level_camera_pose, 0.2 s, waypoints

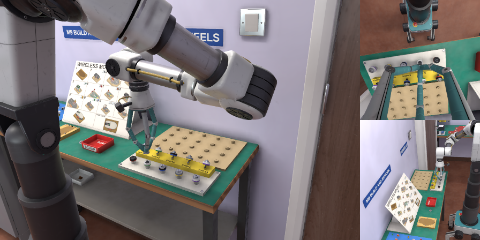R -133 460 830, 0 100 1, -33 -1 94, 0, tips 0 -7 199, 5 2 199, -5 3 199. Camera 545, -2 40 92, 100 5 0
R467615457500600501467499594000t500500500i500500500m500500500

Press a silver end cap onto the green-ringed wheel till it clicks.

R467616458500600500467499594000t500506498i492495497m510494496
